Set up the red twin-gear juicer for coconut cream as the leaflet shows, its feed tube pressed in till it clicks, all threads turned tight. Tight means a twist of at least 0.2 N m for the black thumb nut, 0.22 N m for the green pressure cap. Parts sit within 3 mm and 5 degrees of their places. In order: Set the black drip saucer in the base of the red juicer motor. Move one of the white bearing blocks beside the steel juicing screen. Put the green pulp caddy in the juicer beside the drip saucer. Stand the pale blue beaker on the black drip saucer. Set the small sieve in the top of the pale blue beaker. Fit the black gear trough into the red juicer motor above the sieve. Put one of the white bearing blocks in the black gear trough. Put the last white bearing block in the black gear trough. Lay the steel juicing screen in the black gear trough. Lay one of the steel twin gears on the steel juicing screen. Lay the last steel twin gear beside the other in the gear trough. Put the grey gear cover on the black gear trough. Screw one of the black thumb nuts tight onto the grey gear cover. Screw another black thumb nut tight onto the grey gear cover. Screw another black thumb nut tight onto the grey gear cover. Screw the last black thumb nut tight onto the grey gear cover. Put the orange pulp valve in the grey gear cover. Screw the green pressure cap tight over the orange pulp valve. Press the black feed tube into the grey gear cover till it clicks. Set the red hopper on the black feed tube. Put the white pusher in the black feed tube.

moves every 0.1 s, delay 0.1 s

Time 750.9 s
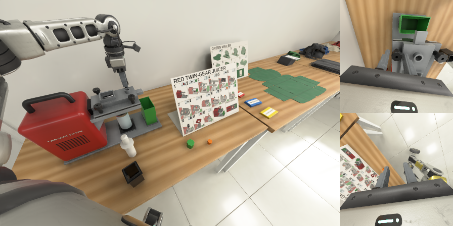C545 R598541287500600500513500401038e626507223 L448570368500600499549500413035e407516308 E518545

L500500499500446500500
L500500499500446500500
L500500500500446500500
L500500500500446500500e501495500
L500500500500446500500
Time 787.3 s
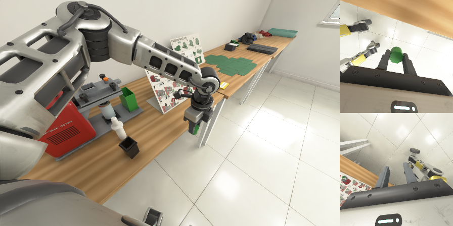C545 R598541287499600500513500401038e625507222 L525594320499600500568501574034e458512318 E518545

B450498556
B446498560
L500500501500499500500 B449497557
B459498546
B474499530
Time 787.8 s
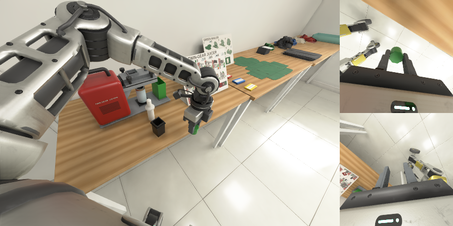C545 R598541287500600500513500401038e626507224 L525593321500600501567500574034e460512322 E518545

B491500513
R502502502 L502502502 B507500507
R502501501 B522500513
B535500524
L499501502 B546501533
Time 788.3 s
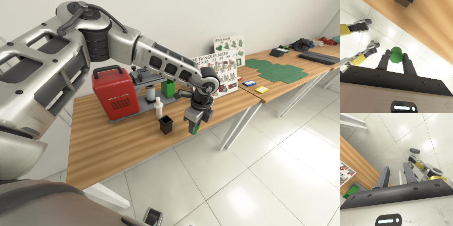C545 R598541287500600500513501401038e625507220 L526594320500600501567500574034e459512318 E518545

R500501503 B554502539
B559503543
B562503545
B562503545
B558502543
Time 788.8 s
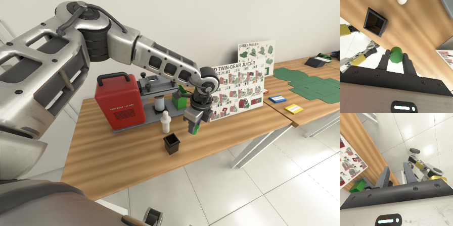C545 R598541287499600500513500401038e625507223 L525594320500600500567500574034e459512319 E518545

B552502538
B542501531
B531501523
B518501514
R500499497 L500499498
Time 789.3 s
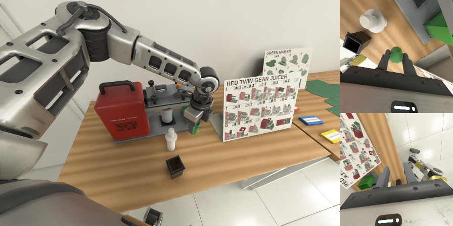C545 R598541287499600500513500401038e625507223 L525594320500600500567500574034e458512319 E518545

hold
hold
hold
L500500501500501500500
hold
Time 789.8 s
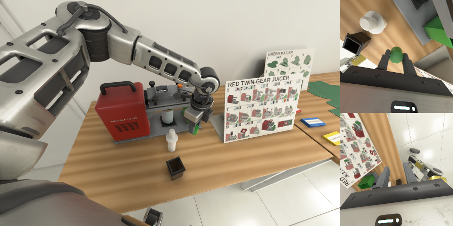C545 R598541287500600500513500401038e626507223 L525594320500600500567500574034e459512319 E518545

hold
hold
L500486501500498500500
L499471503500496500500
L497457509500490500500
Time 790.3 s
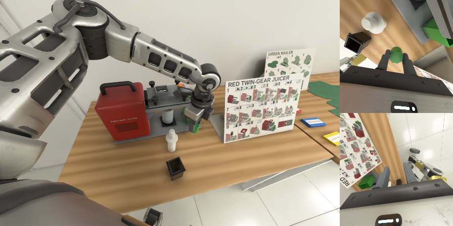C545 R598541287499600500513500401038e626507223 L525585321500600501564500577034e457509319 E518545

L494448516500484500500
L492444522500481500500
L491445526499479500500
L490452532499477500500
L487460539500477500500
